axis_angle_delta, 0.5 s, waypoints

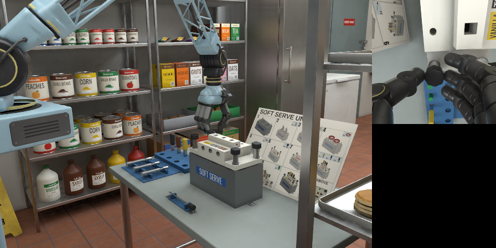R 764 -94 202, 0 0 -100, -96 30 0, 29, tips 0 -26 176, 30 24 178, 0 25 178, -30 24 178. Base. Camera -203 -892 527, 69 68 -23, 70 -72 -3

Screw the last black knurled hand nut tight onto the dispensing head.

position: 0.0 0.0 -0.1; rotation: 0.05 0.00 -1.00 4.7; gripper: 1.1; thumb: 0.0 2.4 -0.9; index: 0.0 -1.3 -0.4; middle: 0.0 -1.5 -0.5; ring: 0.0 -1.3 -0.4
base: 0.0 0.0 0.0
